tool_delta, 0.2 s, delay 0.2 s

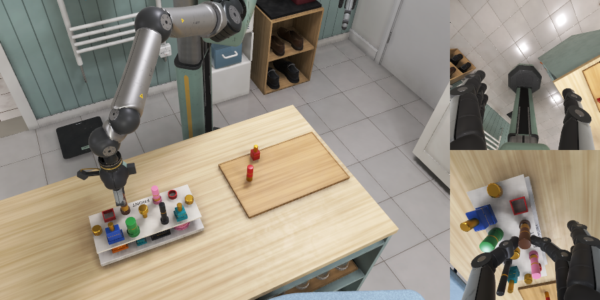R -296 981 690, 0 100 0, -21 0 98, 15, tips 0 -18 144, 23 77 145, 0 15 146, -23 87 141. L 458 807 1401, 0 100 0, -24 0 -97, 126, tips 0 76 145, 23 -74 147, 0 -74 147, -23 -74 147. Base. Camera 1122, 0 75 66, 100 0 0

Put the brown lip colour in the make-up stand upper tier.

R501500511500500500485t500511496i500500500m500483493r500500500 L500500500500500500500 B500500500
